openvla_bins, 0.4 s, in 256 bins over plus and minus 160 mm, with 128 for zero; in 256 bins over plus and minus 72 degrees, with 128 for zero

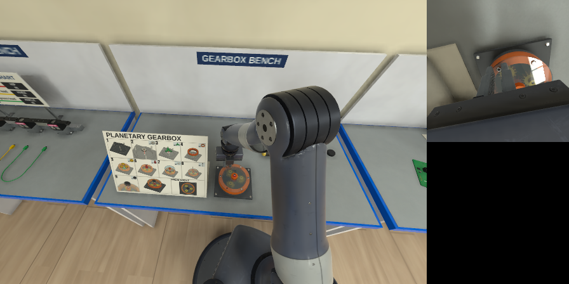R 66 107 768, 0 60 80, 100 -1 2, 15. Base. Camera 751, 0 -61 -80

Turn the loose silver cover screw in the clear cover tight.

128 128 128 129 128 128 1 128 128 128
